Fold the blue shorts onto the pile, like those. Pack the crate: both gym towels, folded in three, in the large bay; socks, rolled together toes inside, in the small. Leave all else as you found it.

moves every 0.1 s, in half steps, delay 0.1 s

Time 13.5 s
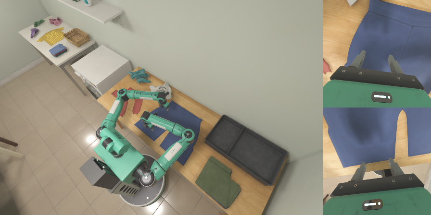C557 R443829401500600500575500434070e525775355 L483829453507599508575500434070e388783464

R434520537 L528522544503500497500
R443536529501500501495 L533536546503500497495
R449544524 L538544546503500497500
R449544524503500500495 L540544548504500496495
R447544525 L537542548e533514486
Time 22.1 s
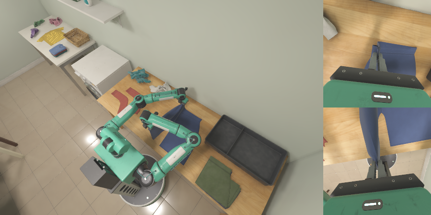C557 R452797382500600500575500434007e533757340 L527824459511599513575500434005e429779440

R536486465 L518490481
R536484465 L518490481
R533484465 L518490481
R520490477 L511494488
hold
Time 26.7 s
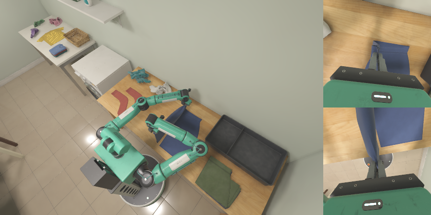C557 R463793372500600500575500434007e541757326 L534821454511598513575500434005e436778433

R488498508 L488498508 B500494500
R485498508 L487498506 B500493500
R485498508501500499500e491492511 L485498508 B501492500
R485498510 L485498510e491496508 B501492500
R484498512 L484498512 B500491500
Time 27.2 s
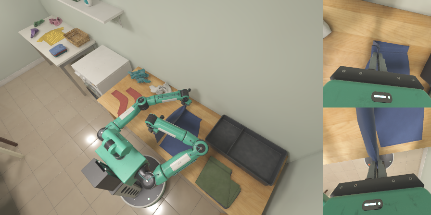C557 R463793372500600500575500434007e542756327 L534821454511598513575500434005e435778434

R481498512 L481496512 B500490500
R480496510 L479496513 B500489500
R479498513 L481498514 B500488500
R479498516 L479500516 B501487500
R479498516 L476498516 B501487500
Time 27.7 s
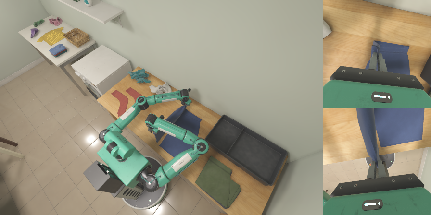C557 R462793372500600500575500434007e543754329 L533821454511598513575500434005e435777435

R476498516 L478498517 B500486500
R475498517 L475498517 B500485500
R475498514 L475496514 B501485500
R475498517 L476498518 B501485500
R475498520 L476498521 B501485500
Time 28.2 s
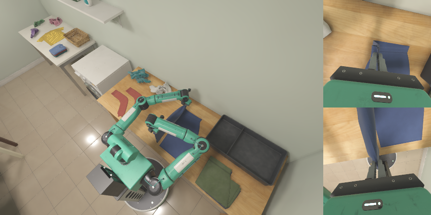C557 R463793372501600500575500434007e544753330 L533821454511598513575500434005e435778435

R473498521 L472498519 B500484500
R472498519 L472496519 B500483500
R472498517e480494520 L473496518e479498513 B501483500
R473498518 L473498518e479496513 B501483500
R472498519 L473498521 B500483500
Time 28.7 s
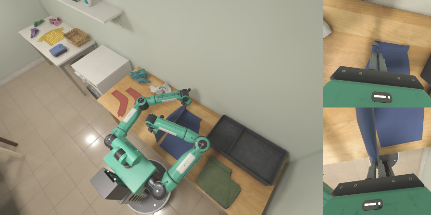C557 R462793372501600500575500434007e545752332 L533821454511598513575500434005e435779434

R472498519 L473498521 B500483500
R472498517 L473496518 B501483500
R475498520 L472498519 B501483500
R475498520 L473498521 B501483500
R472498519 L473498521 B500483500
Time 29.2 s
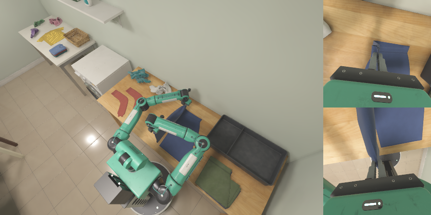C557 R463793373501600500575499434007e545750332 L533821454511598513575500434005e436779433

R473496518 L475496517 B500484500
R474498515 L475496517 B501484500
R475498517 L476498518 B501484500
R478498517 L478500517 B500485500
R476498516 L476498516 B500485500
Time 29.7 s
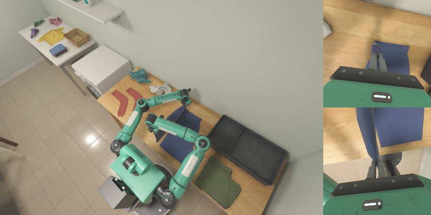C557 R462793373501600500575500434007e545750332 L533821454511599513575500434005e436780430

R477498513 L476496516e484496506 B501486500
R478498514 L478498517 B501486500
R481498514 L481498514 B500487500
R481498514 L481498514 B500487500
R481498512 L482496510 B501488500
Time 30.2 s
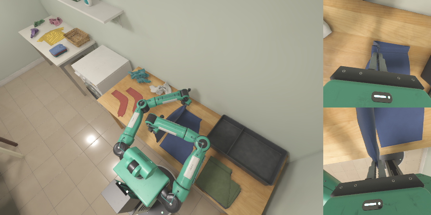C557 R462793372501600500575499434007e545750331 L533822454511599513575500434005e437779427

R482498510 L484496512 B501488500
R485498510 L487498512 B500489500
R487498509 L485498510 B500491500
R487498506 L485496508 B500492500
R485498508 L487496506 B500492500
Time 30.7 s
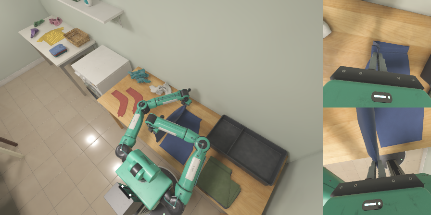C557 R462793372501600500575500434007e545750330 L533821454511599513575500434005e437780425

R488496505 L490498506 B500493500
R491496502 L493498504 B501494500
R493498504 L493498504 B501495500
R494498502 L494498502 B500496500
R494498500 L496498501 B500497500
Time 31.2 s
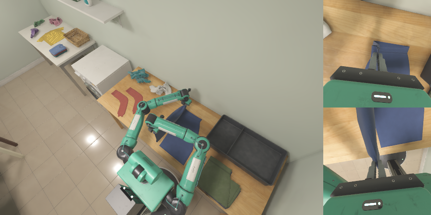C557 R463793373501600500575500434007e544749329 L533821454511599513575500434005e438780423

hold
L499496499 B500499500
R502498499498500501500
hold
hold
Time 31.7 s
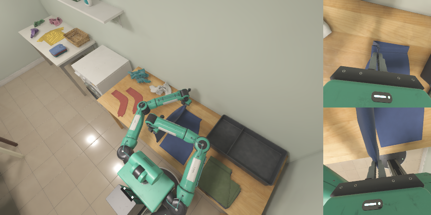C557 R463793372500600500575500434007e544750329 L533821454511599513575500434005e438780423

hold
hold
hold
hold
R518510481504500504500 L509504489504500504500
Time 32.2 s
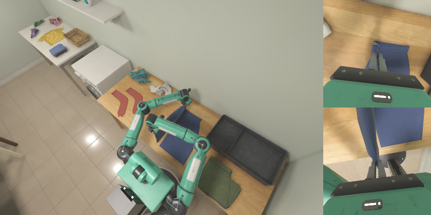C557 R463793372500600500575500434007e544750329 L533821454511599513575500434005e438780423

R535522467507500507500 L518510481507500507500
R546526459509500510500 L527514476509498508500
R543524462509500510500 L524512479509498508500
R541524461508500509500 L521512479509500510500
R539524463508500509500 L520514480509500510500
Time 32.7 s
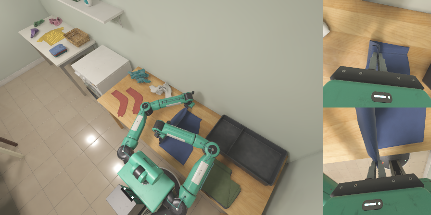C557 R472799364492600506575510435007e559755323 L539825450504598519576510435005e444780421

R535528464508500509500 L520516480508498509500
R533532468507500508500 L518516481508498509500
R530536471507500508500 L515516484508500509500
R530536471508502509500 L517518483509500508500
R530534468508502509500 L515518481509500508500
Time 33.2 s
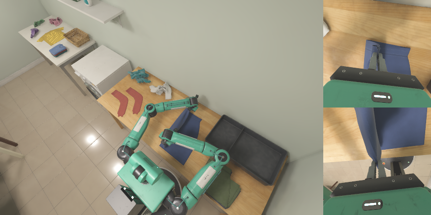C557 R482808356484598514574521436007e574764313 L544830445496596526575521437005e453781417

R530534468507500507500 L515518481508498509500
R530534471507498507500 L517516483508498509500
R530536471508500509500e545538445 L515518484508500509500
R530538471508500509500 L515518484508500509500
R526538472507500507500 L515518484509498508500
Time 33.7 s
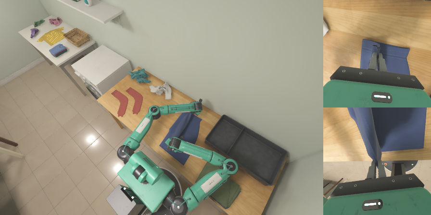C557 R491818348476595521571532437007e586774300 L548836441487593533573531439005e462783413

R524540473507500507500 L514520485509500508500
R526540475508500509500 L512522487508500509500
R527540473508500509500 L514520485508498509500e537506473
R526540472507500507500 L514520485508498509500
R524540473507500507500 L514520485508500509500
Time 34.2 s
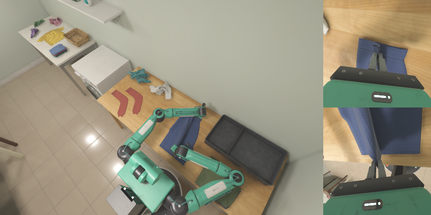C557 R498830342468591527568542440007e596787284 L553842437480589540571542443005e470785407

R523538477507500507500 L511520485508500506500
R514524485 L506510492505500503500
R503506495
hold
hold
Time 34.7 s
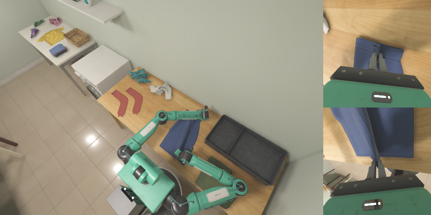C557 R503836338465588531566547442007e600795271 L555845435476587543569547445005e476787402

hold
hold
R499498499 L497498500
hold
hold
L497498500
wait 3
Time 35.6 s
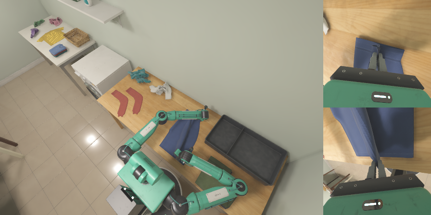C557 R503836338465588531566547442007e600794271 L555845435476587543569547445005e476787402

R508518491503500503500 L502504496501500501500
R517536483505500506500 L506512492503500503500
R520542477505500506500 L509516486
R520542477504500504500 L511514488504500502500
R520542480504500504500e504522438 L508514491504500502500
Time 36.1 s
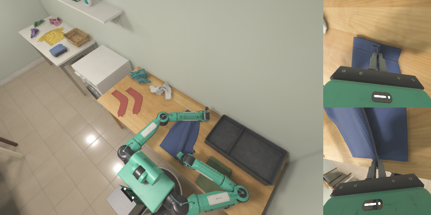C557 R507844334461586534565551443007e601800261 L557848433474586544569548446005e478788400

R518540481505500503503e502518442 L508512491501500501510
R511524485 L505506493500500500505
R506506492499500499510 L505502493499500499505
R503498497496500495500 L503498495
R502498496496500495510 L500498494497500497510
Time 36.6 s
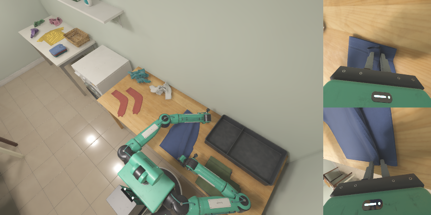C557 R511851331460585535564553444020e602804250 L560851432474586545569549446020e482791396

R503498495497500497500 L502498493
R505498493496500495500 L505498493497502497500
R511498488493500493500 L511498488495502494500
R517500483489500488500 L515498484492500491500
R520500480488500487500 L517498480491500490500
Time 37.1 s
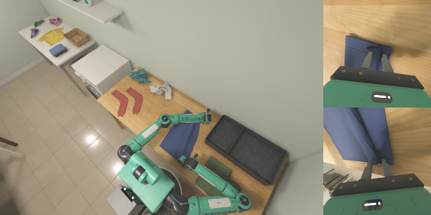C557 R513851329465588531566547442030e602802250 L562851429478588542570544444030e482791396

R520498480488500487500 L518498478489502488500
R518498481489500488500 L518500481489502488500
R518498481489500488500 L520500480489502488500
R521500481488500487500 L520498480491500490500
R519500483488500487500 L518496481491500490500e506498492
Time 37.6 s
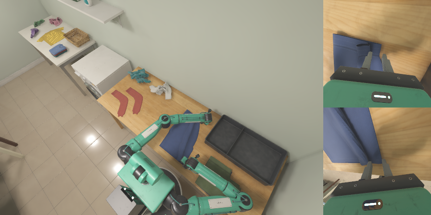C557 R519851323476595521571532438030e603797251 L568851424488594533573531439030e482792396

R509498489 L509498489
R500498497497500497500
hold
L497496500
hold
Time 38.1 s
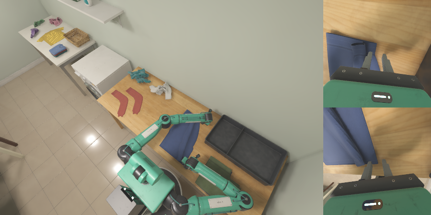C557 R522851321480597517573526436030e603795252 L570851422491595530574527438030e483791395

hold
L496498498
R496500501 L494498500
hold
hold
hold
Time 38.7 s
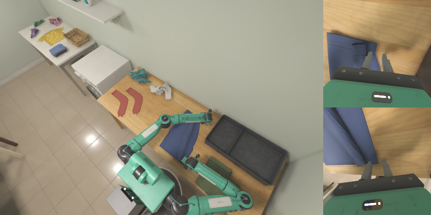C557 R521851322480597517573526436030e603795252 L570851422491595530574527438030e482791395

R491484511495510497505 L484484500492510499505
R486470523488520492510 L472468501483520499510
R482464531485522489500 L467462505480522499500
R484466533486522491505e487466579 L467466502479524500505
R488480532490528495500 L470480497486528502500
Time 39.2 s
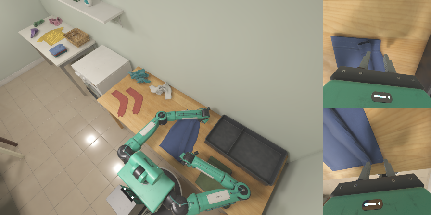C557 R519845327488599511564516425046e601792265 L565845423495598520565518426045e476789402

R489496533495534497505 L472494495491534502505
R488502535496536498500 L472502495493536501500e475500522
R489502536496536498505 L470504497493536501505
R488502537496536498500 L469502498496536501500
R488504537496536498505 L469502495494536502505
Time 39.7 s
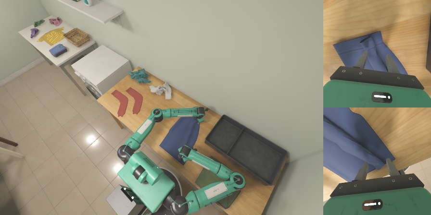C557 R516844336493599508537510408055e597789279 L558844422498599513537512408055e466789409

R488504535496536498500 L472502495494534502500
R489504533496536498505 L472502495494536502505
R491502535496536498500 L472502495494536500500
R489502536496536498505 L470502497494536500505
R488502535496536498500 L470502497494536502500
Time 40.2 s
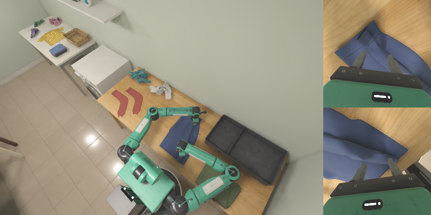C557 R514846347497600505503505400071e592790290 L550845421501600508503508400070e458791415

R488504535497536500505 L472502495494536502505e482500510
R491504535497536500500e480500531 L472502495496536501500
R491502535496536498505 L472502495496536501505
R489502533497536497500 L472502498494534502500
R490506531497532497500 L473506497494532502500
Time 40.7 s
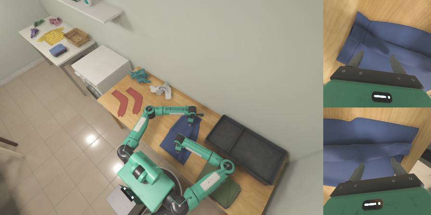C557 R511847357499600501469501405080e587790300 L543847420501600502469503405080e450791419

R492510521499520499500 L479510497497520500500
R490518506 L486518493
R492522499 L489520496
R492522499 L489520496
R490520501500500500500 L489520496
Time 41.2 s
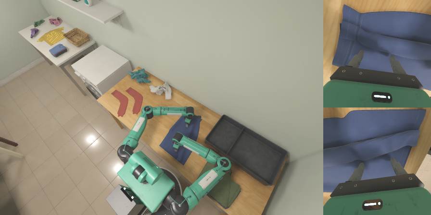C557 R508851361500600500457500410080e583792305 L538851420500600500458501409080e445793420

R492520499 L489520496
R496512498
R499502499
L500498497
hold
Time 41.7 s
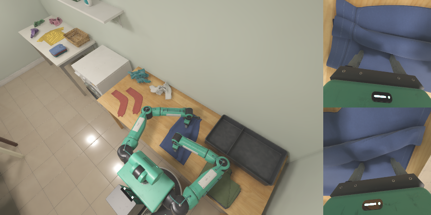C557 R507855361500600500457500410080e582795306 L537855420500600500458501409080e443796421

L499498499
hold
R500498497 L501496499
R502498496
hold
L500498497
hold
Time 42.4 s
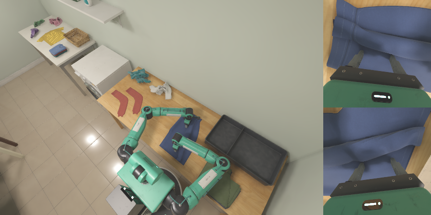C557 R507855361500600500457500410080e582795306 L537855420500600500458501409080e444796421

hold
R513500494 L512500492
R523502487 L525500486
R531500483 L529500482
R532500482 L529498482
R529500482 L529498482
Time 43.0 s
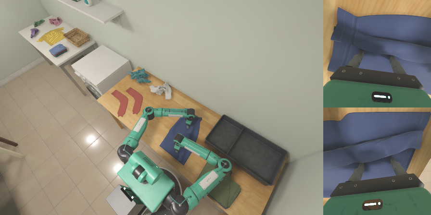C557 R512855359500600500457500410080e585795302 L541855418500600500458500409080e448796419

R529500482 L529498482
R531498484 L528498483
R531500484 L528498483
R531500484 L528498483
R529500482 L529498482500502500500
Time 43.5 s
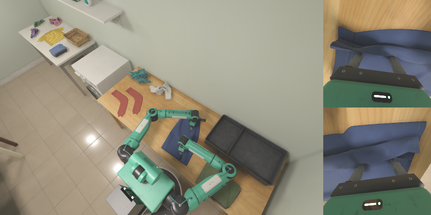C557 R520855355500600500457500410080e590794294 L549855413500600500458500409080e456796415

R531498481 L531498484
R531500484 L529498482
R531500484 L528498483
R529500482 L528498483e534496478
R529500482 L528498483e531494478
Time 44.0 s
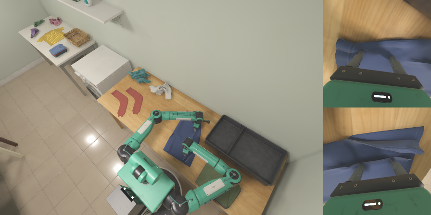C557 R529855351500600500457500410080e595793285 L558855409500600500457500410080e465797410

R531500484 L528498483
R531500484 L528498483
R526500485 L526498485
R518498490 L515498490
hold
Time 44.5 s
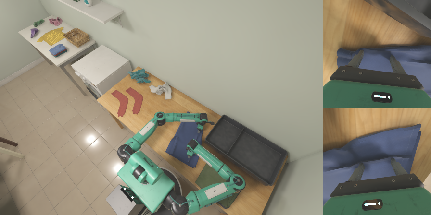C557 R537855346500600500457500410080e598793276 L566855405500600500457500410080e473796404

hold
R497500500
hold
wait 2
L497500500
hold
